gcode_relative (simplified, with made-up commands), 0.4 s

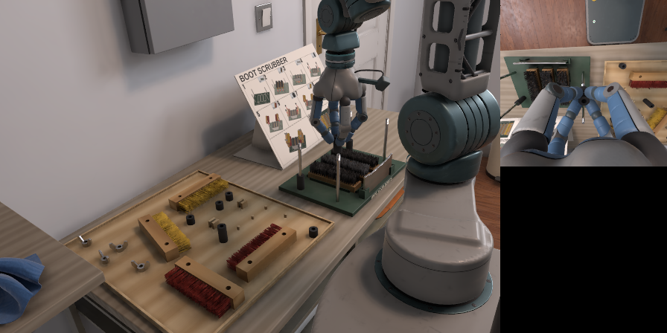R 353 -270 191, 0 0 -100, 75 67 0, 14, tips 0 -15 157, 16 0 158, 0 18 158, -17 0 157. Base. Camera -45 499 584, 58 -67 -47, -78 -62 -8

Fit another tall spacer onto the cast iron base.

G91 G1 X-2.2 Y-1.4 Z-4.9 A1.5 B-1.6 C0.1 S0.2
M100 (index) 0.0 1.0 0.0
M100 (ring) 0.0 1.0 0.0
